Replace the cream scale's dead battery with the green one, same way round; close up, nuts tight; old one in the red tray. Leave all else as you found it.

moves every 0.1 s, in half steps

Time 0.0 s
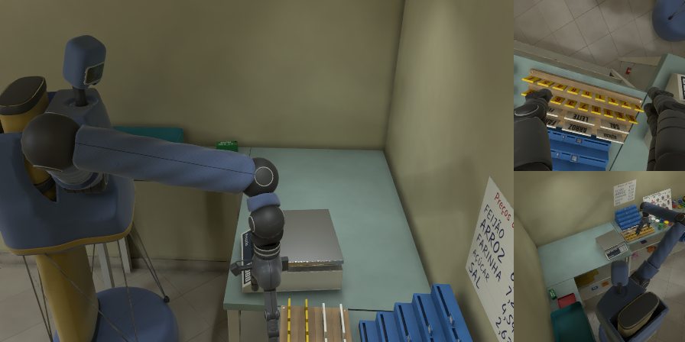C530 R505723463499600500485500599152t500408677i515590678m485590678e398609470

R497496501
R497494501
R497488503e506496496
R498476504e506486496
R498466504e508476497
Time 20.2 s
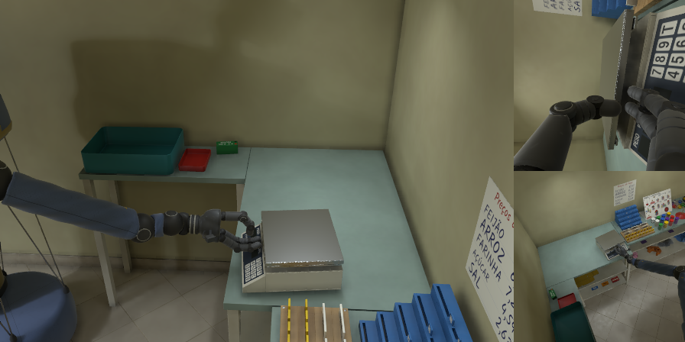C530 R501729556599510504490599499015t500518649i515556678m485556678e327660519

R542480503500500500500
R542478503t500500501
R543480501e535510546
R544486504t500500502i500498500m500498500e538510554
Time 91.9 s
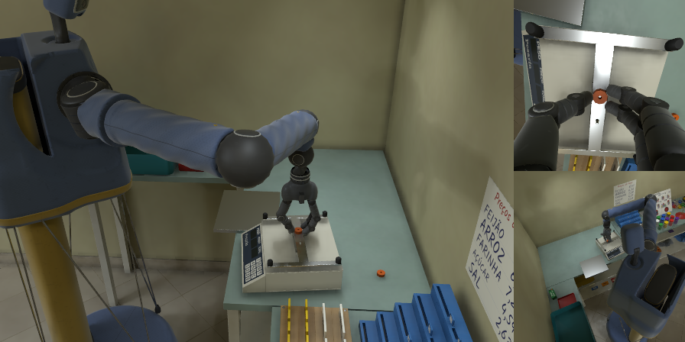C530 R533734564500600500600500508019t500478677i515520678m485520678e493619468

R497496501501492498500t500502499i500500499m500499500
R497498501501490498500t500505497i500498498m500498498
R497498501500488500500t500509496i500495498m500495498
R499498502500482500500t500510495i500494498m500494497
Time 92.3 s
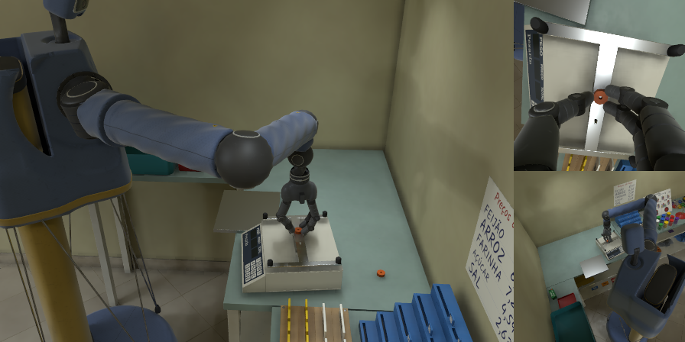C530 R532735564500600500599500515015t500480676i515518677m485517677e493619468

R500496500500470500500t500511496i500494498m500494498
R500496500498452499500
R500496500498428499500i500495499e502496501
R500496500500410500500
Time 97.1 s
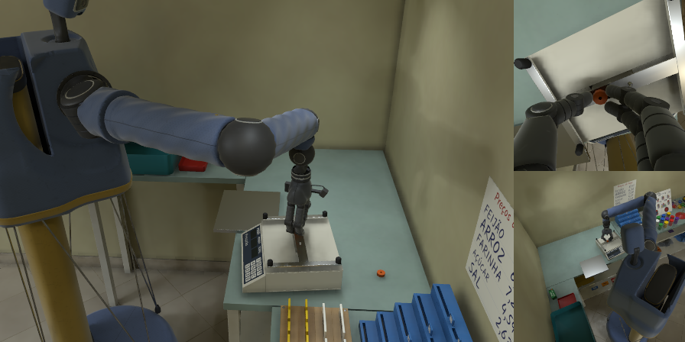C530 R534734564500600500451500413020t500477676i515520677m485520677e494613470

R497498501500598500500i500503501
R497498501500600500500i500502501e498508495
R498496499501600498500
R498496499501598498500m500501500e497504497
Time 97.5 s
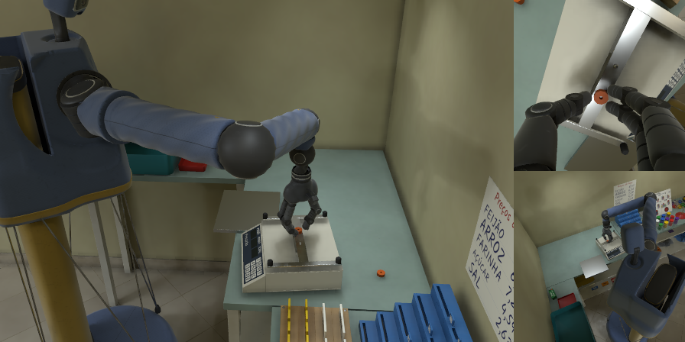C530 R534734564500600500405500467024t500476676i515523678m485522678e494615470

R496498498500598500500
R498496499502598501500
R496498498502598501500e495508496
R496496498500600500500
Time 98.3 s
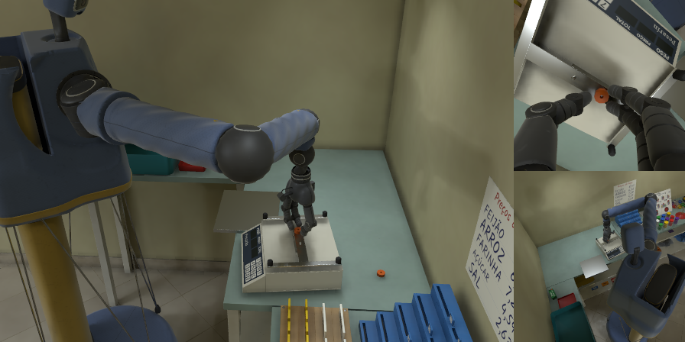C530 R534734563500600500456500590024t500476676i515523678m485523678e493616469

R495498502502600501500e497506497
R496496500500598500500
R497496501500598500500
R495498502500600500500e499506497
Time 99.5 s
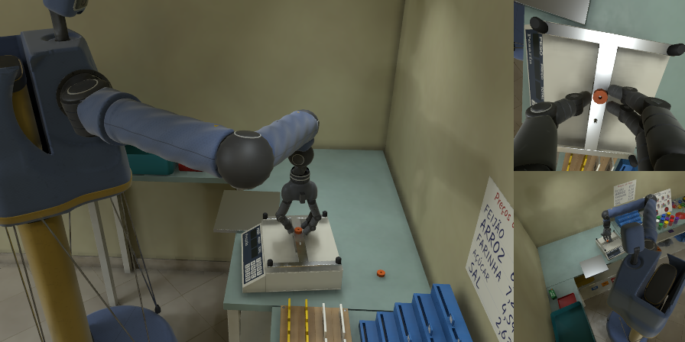C530 R533734564500600500599500514024t500476676i515523678m485523678e493619468

hold
Rt500504500i500495500m500496500
R497496503500498500500
R497496503500496500500t500504500i500495500m500496500
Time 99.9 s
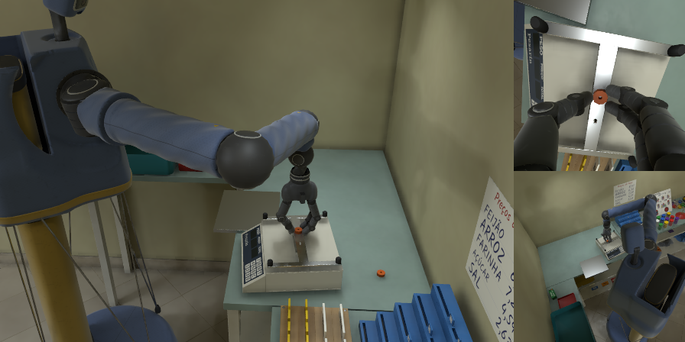C530 R533734564500600500599500515018t500478676i515519678m485520678e493620468

R499496502501492498500t500501500i500500499m500501500
R499498502501490498500t500504498i500498499m500498499
R497498501500488500500t500507497i500496498m500496498
R497496501500486500500t500509496i500495498m500495498
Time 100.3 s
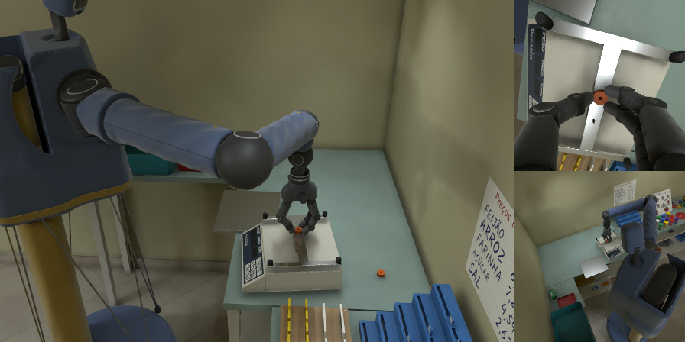C530 R533735564500600500597500523015t500480676i515517677m485518677e493620468

R500496500500480500500t500509497i500495498m500495499
R500496500500468500500t500510497i500494498m500495499e498496499
R500496500498440499500m500496499
R500496500498416499500t500510496i500494498
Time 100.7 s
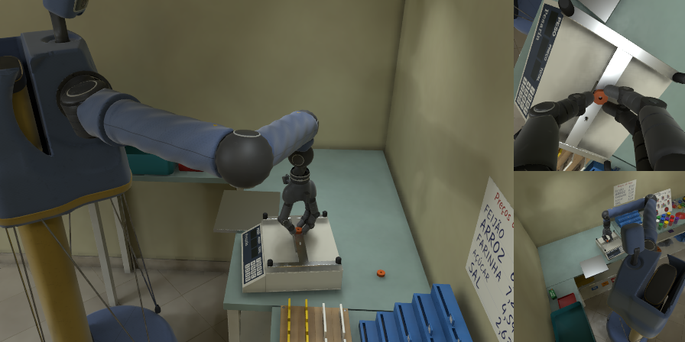C530 R533735564500600500584500554013t500480676i515516677m485516677e493619468

R500496500500404500500e498494499
R500496500500402500500t500510496m500496499
R500496500499400497500
R502496501499400497500e500496500
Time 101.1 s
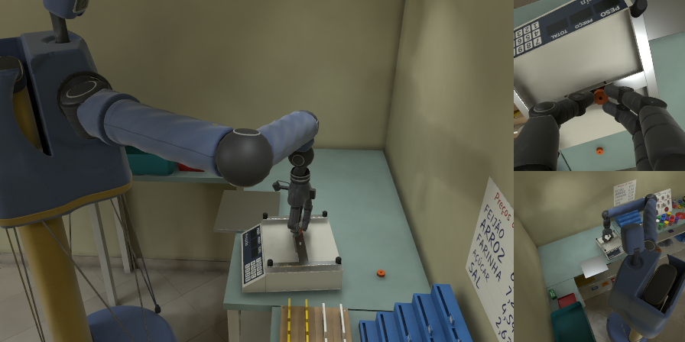C530 R533735563500600500529500596013t500481676i515517677m485516677e493618468

R501496503500400500500
R501496503500400500500
R501496503498402499500e502498501
R499496502499400497500
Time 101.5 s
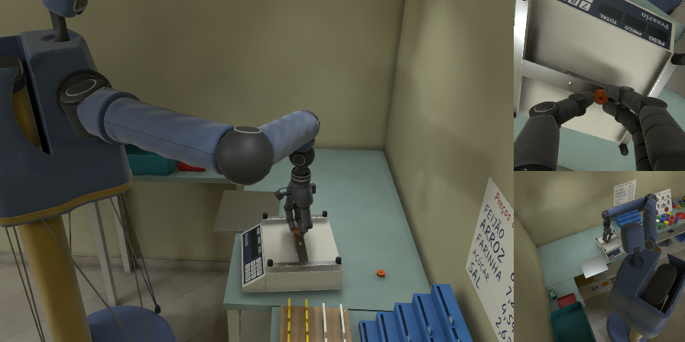C530 R533734563500600500458500591013t500481675i515517677m485516677e493617469

R500496504501400498500e498494499
R499496502500402500500
R499496502498402499500
R498496504498402499500e503496503
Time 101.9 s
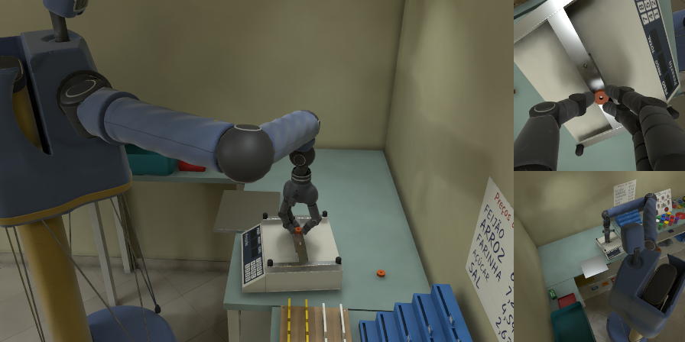C530 R534734564500600500408500540013t500481675i515517677m485517677e493616469

R498496504498402499500t500509497i500492498m500494498
R498496504501402498500e498494499
R497498503501402498500
R497498501498402499500
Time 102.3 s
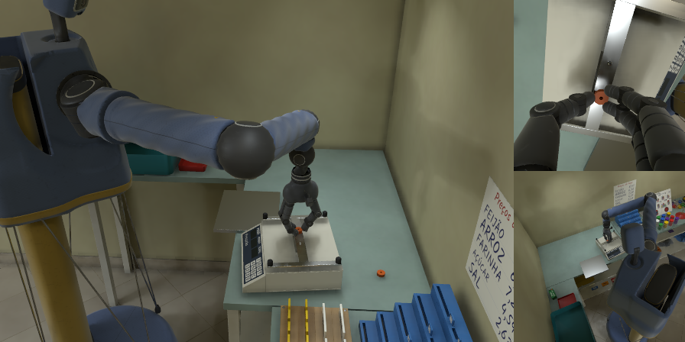C530 R534734564500600500405500470013t500481676i515517677m485516677e494615470

R497498501498402499500e501496503
R497498503500402500500
R497496501500402500500
R497498501501402498500e498494499
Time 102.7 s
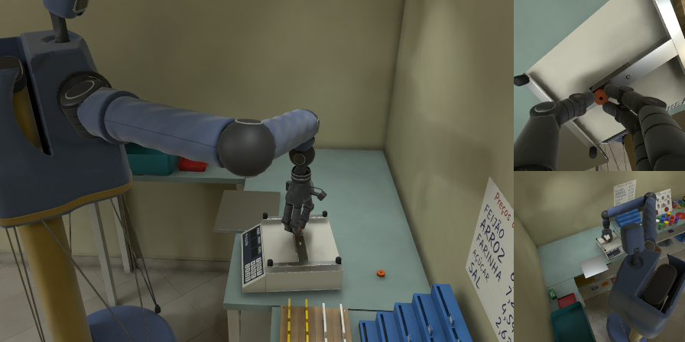C530 R533734564500600500448500414013t500481676i515517677m485516677e494614470

R497498501499400497500
R497498501498400499500
R497498501498402499500
R498498499500402500500e497496497
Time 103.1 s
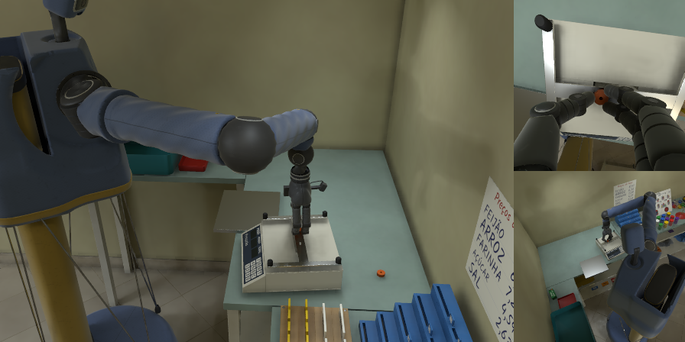C530 R533734565500600500518500402012t500481676i515517677m485516677e494612471

R498498499500402500500
R498498499500402500500
R498498499501416498500e496498498
R498498499501452498500
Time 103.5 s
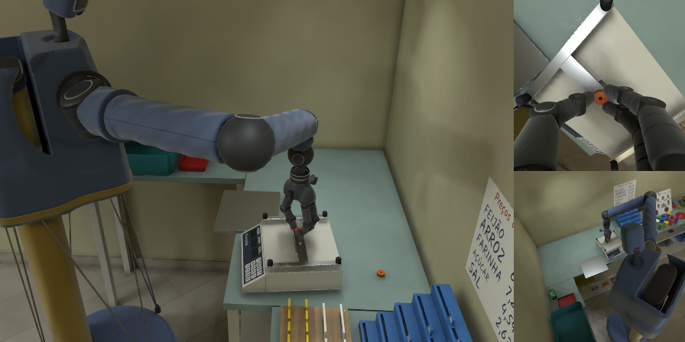C530 R533734564500600501573500432013t500481676i515516677m485516677e494611470

hold
hold
R500498500498504499500t500508497i500494498m500496499
R500498500498506499500t500504499i500498499m500498499
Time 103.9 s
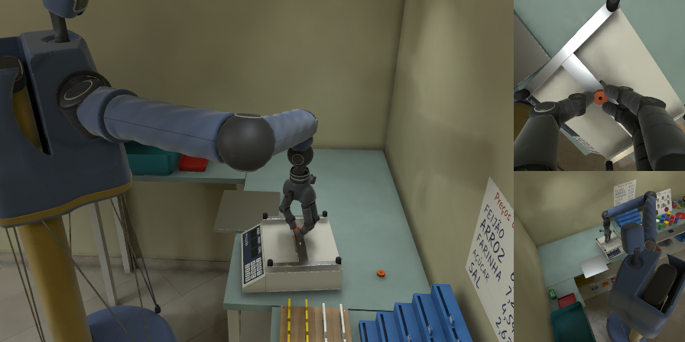C530 R533734564500600500574500433013t500480676i515516677m485516677e494611471

R500496500500508500500t500499500i500501500m500501500
R500494500500516500500t500498500i500502500m500502500
R499494502500546500500t500498500i500504500m500503500
R498494504500578500500t500499499m500503500
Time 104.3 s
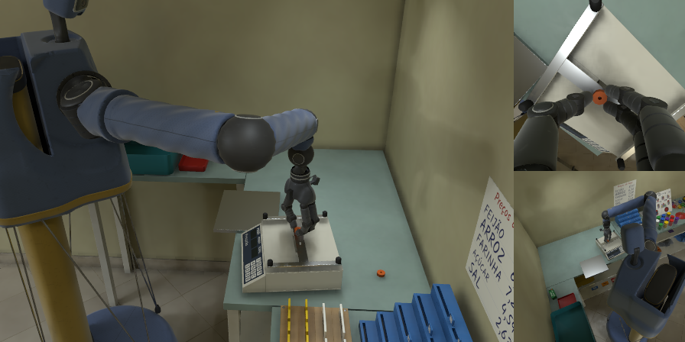C530 R533734564500600500557500418018t500477676i515519677m485518677e494611471

R499496502500594500500e501508498
R499498502500598500500t500499500
R499496502500596500500e498506495
R498498499500596500500t500500501
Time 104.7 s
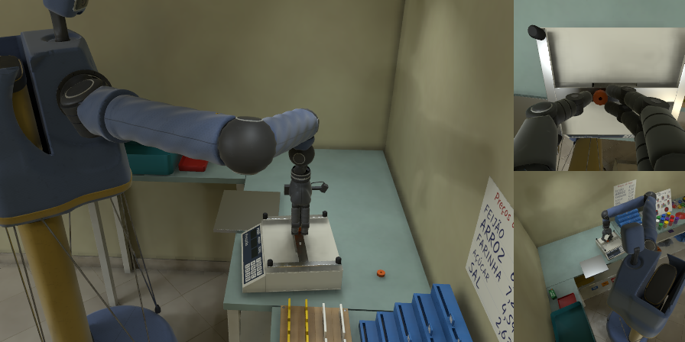C530 R533734564500600500489500401021t500476676i515520677m485520677e494612471

R498496499500596500500t500501500i500501500e496506494
R497496501500596500500t500499500i500502500m500502500
R499496502500598500500t500499500m500502501
R499498502500596500500e497506492
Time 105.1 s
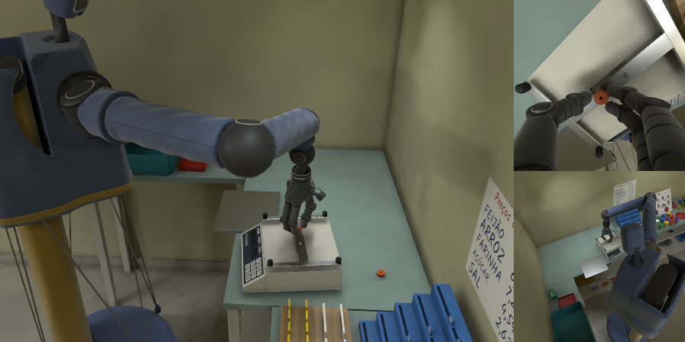C530 R534734564500600500427500432023t500476676i515522677m485521678e494614470

R498498499500596500500i500501501m500501501
R498496499500598500500m500501500
R496498498500596500500e498506495
R498496499501596498500
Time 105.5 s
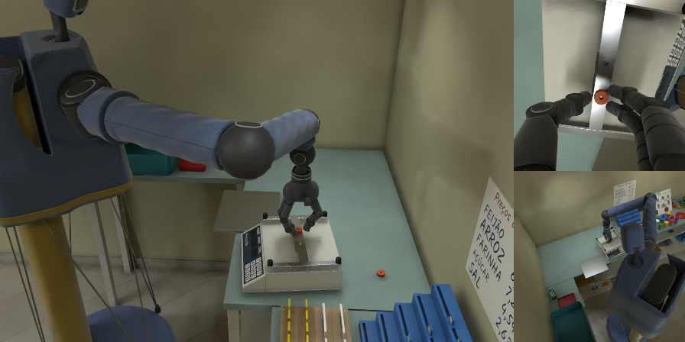C530 R534734564500600500400500496024t500476676i515523678m485522678e494615470

R496496498500596500500
R496498500500596500500e496506494
R497496501500596500500
R497496501500596500500
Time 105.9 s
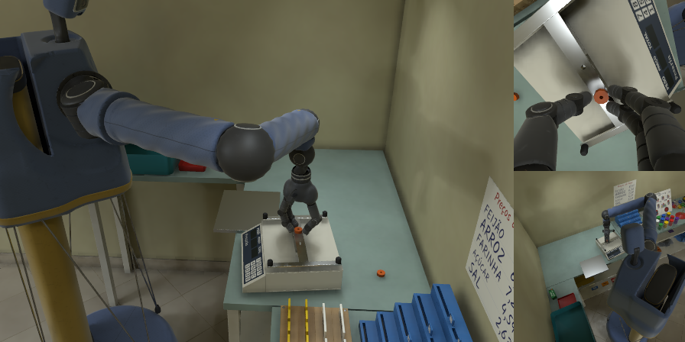C530 R534734563500600500421500562024t500476676i515523678m485523678e493616469

R496496500502598501500e497506497
R496498500502596501500
R496498500500596500500
R496498500500596500500e497510497
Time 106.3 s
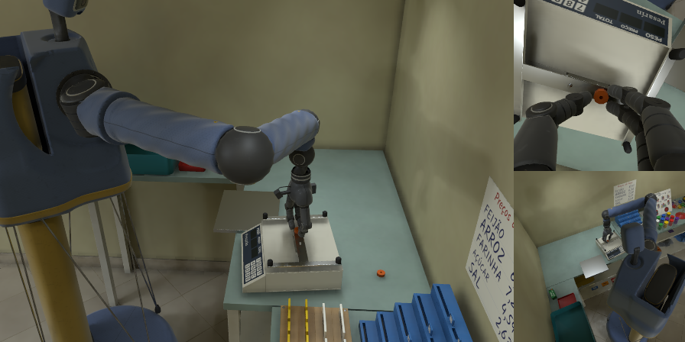C530 R533734563500600500481500598024t500476676i515523678m485523678e493617469

R497496503500596500500
R496496500500596500500e496504494
R496496500500596500500
R495496502500596500500
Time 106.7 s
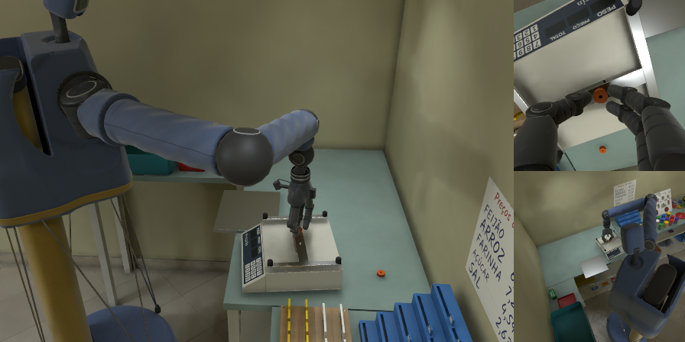C530 R533734563500600500549500587024t500476676i515523678m485523678e493618468

R495496502502596501500e497504497
R497498503502596501500
R497500503500596500500
R497504503500586500500
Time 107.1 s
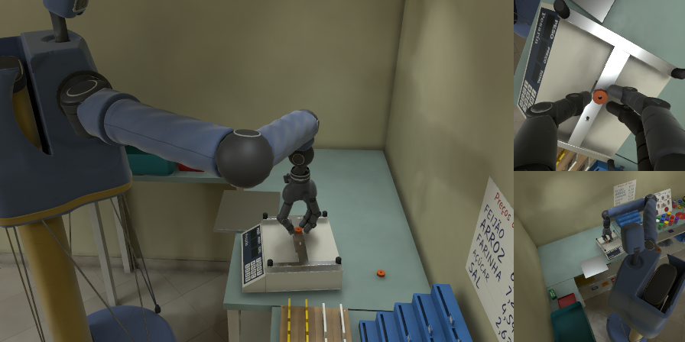C530 R533734564500600500594500535024t500476676i515523678m485523678e493619468

R497500501500552500500e500502500
R497498501501520498500
hold
hold
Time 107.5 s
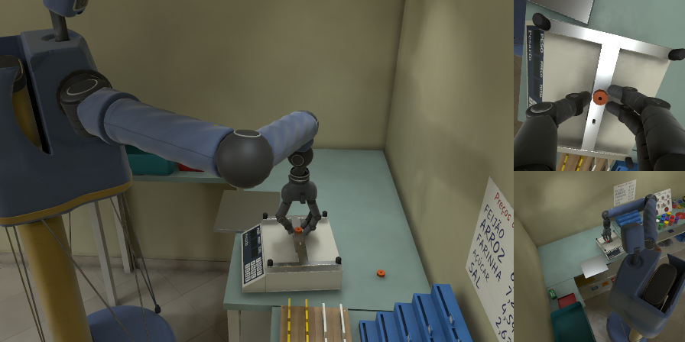C530 R533735564500600500598500519024t500476676i515523678m485523678e493619468

R497496501500496500500t500505500i500495500m500496500
R497496501499494502500
R497496501500492500500t500505500i500495500m500496500
R497496501500492500500t500501499i500499499m500500499
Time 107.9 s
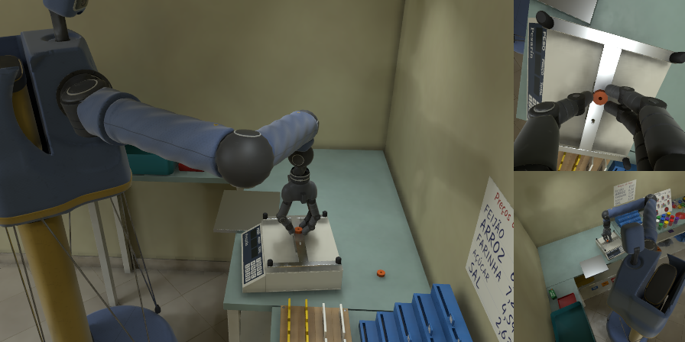C530 R533735564500600500597500523018t500479677i515518678m485519678e493619468

R497496501500490500500t500506498i500497499m500498499
R499496502500486500500t500510496i500493497m500495498
R497496501500480500500t500511496i500492497m500493498
R497496501498470499500t500512495i500492497m500493498
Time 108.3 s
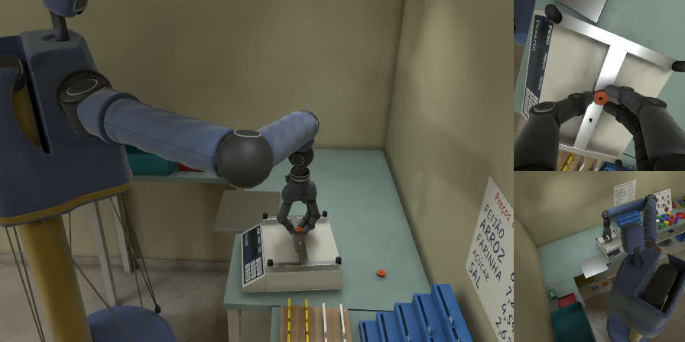C530 R532735564500600500594500535015t500480676i515517677m485517677e493619468

R500496500498444499500
R500496500500418500500t500511496e497496497
R500496500500406500500
R500496500501404498500
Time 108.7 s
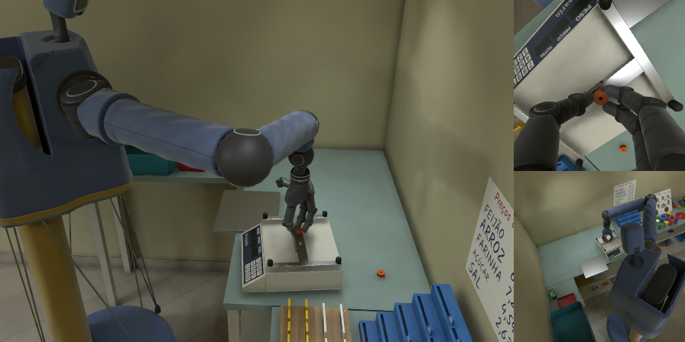C530 R533735563500600500558500581014t500480676i515517677m485516677e493618468

R499496502500402500500e500498500
R499496502498404499500
R499496502498404499500e503492503
R499496502500404500500
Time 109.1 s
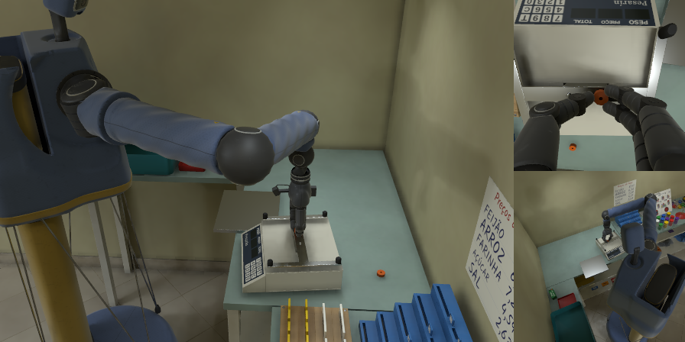C530 R533735563500600500492500600014t500480676i515517677m485517677e493617469

R499496502500402500500
R499496502501402498500e499496502
R499496502501404498500
R498496504498404499500
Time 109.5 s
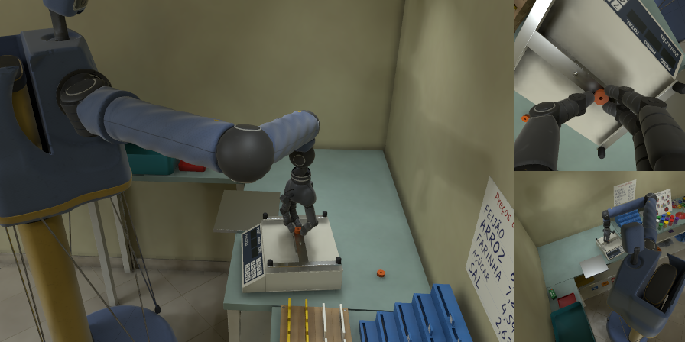C530 R533735563500600501429500570014t500481676i515517677m485517677e493616469

R498496504498404499500
R498496504500404500500e501494503
R497496503500404500500
R497496503499402497500
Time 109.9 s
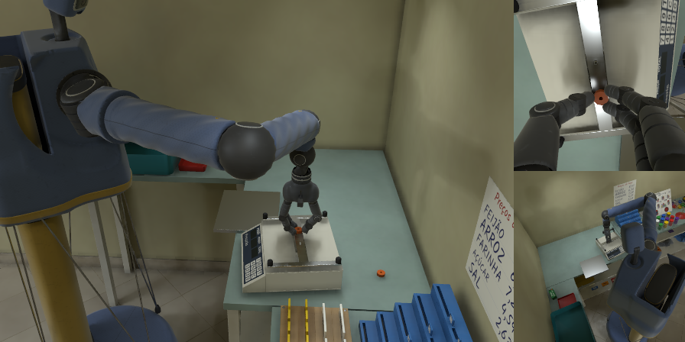C530 R534735564500600500400500507014t500481676i515517677m485517677e494615470

R497496503499402497500e497496497
R497496503500404500500
R497496503500404500500
R497496501500406500500e501496503
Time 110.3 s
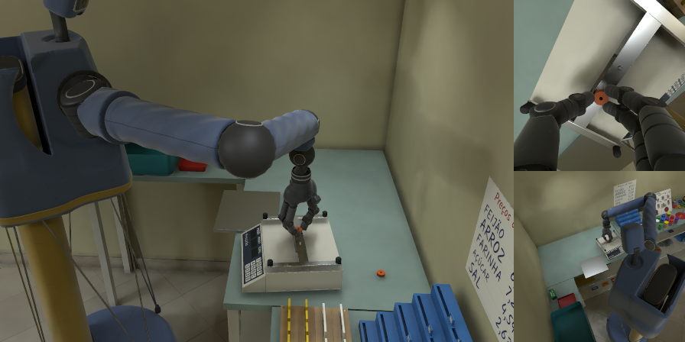C530 R533735564500600500420500440014t500481676i515517677m485517677e494614470

R497496501498404499500
R497496501499402497500
R497498501501404498500e495498496
R496496500500404500500
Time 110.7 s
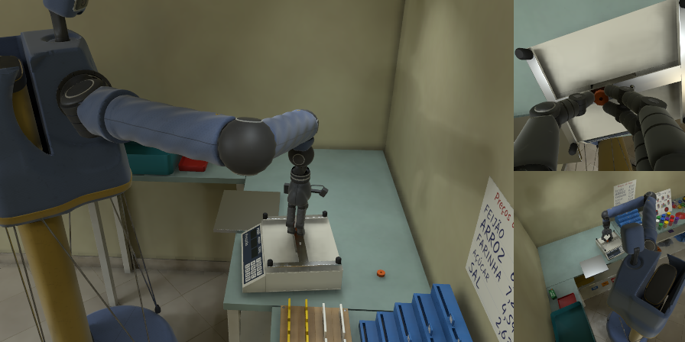C530 R533735564500600500478500402014t500481676i515517677m485517677e494613470

R496496500500404500500
R497498501500404500500e501496503
R497498501498404499500
R497496501498404499500
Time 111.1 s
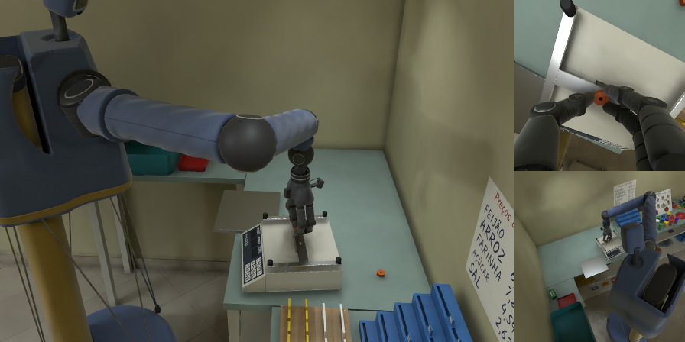C530 R533734564500600500547500412013t500481676i515517677m485517677e495611471

R496496498500416500500e498498499
R498494499500452500500m500493498
R498492499501484498500
hold
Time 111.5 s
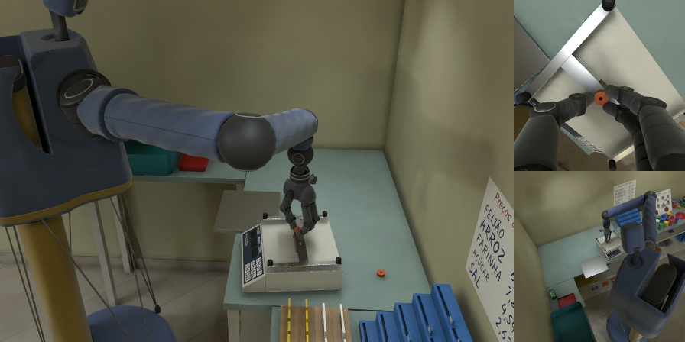C530 R533734564500600500572500430013t500481676i515517677m485516677e494611471

hold
R499496502
hold
hold
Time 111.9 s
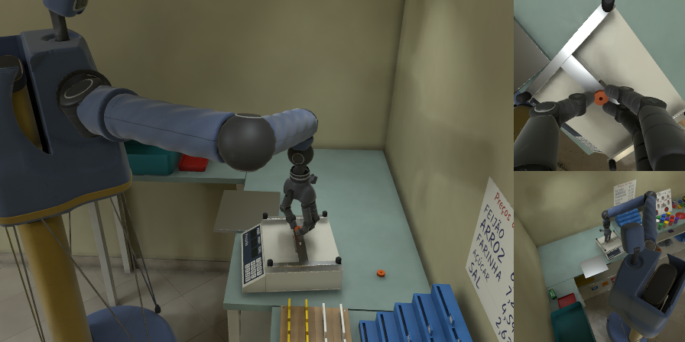C530 R533734564500600500571500430013t500481676i515517677m485516677e494611471

R497492501
R497488501
R497484501
R497478501500502500500
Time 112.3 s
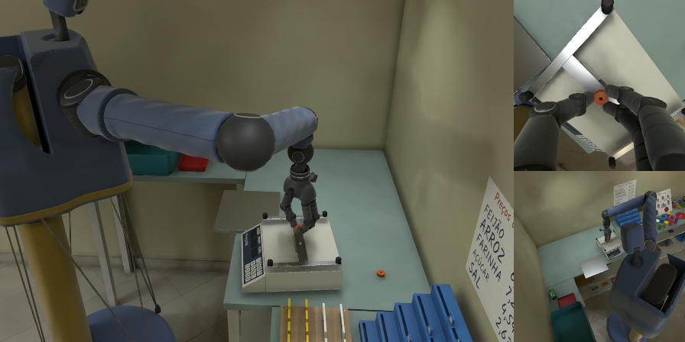C530 R533732564500600500571500430013t500481676i515517677m485516677e494610470

R504466502500508500500
R517460505500518500500
R551470514500532500500
R585484520499542502500e536484548
